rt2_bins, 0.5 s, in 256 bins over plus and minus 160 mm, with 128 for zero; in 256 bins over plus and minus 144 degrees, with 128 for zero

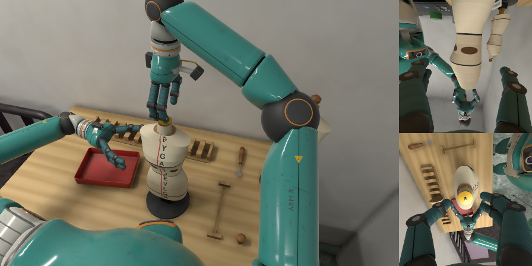R 385 88 414, -2 1 -100, -100 3 2, 53, tips 0 -36 145, 12 34 147, -12 35 146. L 380 196 245, -4 -100 0, 100 -4 1, 126, tips 0 75 145, 12 -74 147, -12 -74 147. Base. Camera -83 -126 834, 69 19 -70, 31 -95 5

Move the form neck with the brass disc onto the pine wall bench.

0 128 135 128 128 128 128 146 128 128 128 128 128 128 128 128 128 128 128 128 128 128 128 0 128 128 128 128 128 128 128 128 128 128 128 128
